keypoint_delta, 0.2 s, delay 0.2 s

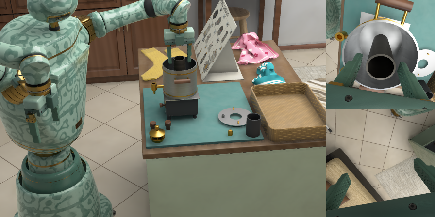R -370 738 1164, 0 100 0, 27 0 96, 110. L 30 774 1676, 0 100 0, 100 0 7, 62. Base. Camera 1024, -2 51 86, 100 4 0

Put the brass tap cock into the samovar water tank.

R500500500 L508468539460500497540500503 B500500500
